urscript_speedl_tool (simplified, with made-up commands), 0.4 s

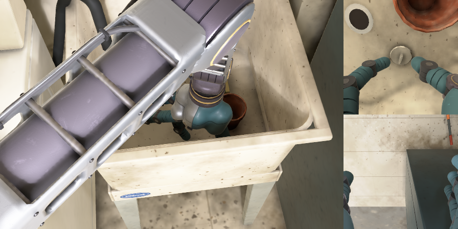R 332 933 -86, 0 100 0, -12 0 99, 202, tips 0 -119 232, 37 116 235, 0 116 235, -37 116 235. L 38 1145 545, -7 100 -5, 85 3 -53, 44, tips 0 37 232, 37 -163 207, 0 -35 235, -37 -163 207. Camera 1198, -3 88 48, 100 3 0

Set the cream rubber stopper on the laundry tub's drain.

right: speedl(in_tool([0.000, 0.000, 0.000, 0.00, 0.00, 0.00]), a=5)
right: rq_move(0)
right: set_thumb([0.000, 0.000, 0.000])
right: set_index([0.000, 0.000, 0.000])
right: set_middle([0.000, 0.000, 0.000])
right: set_ring([0.000, 0.000, 0.000])
left: speedl(in_tool([0.002, 0.001, 0.025, 0.00, 0.00, 0.00]), a=5)
left: rq_move(207)
left: set_thumb([0.000, -0.002, 0.002])
left: set_index([0.000, -0.005, -0.005])
left: set_middle([0.000, 0.000, 0.003])
left: set_ring([0.000, -0.005, -0.005])
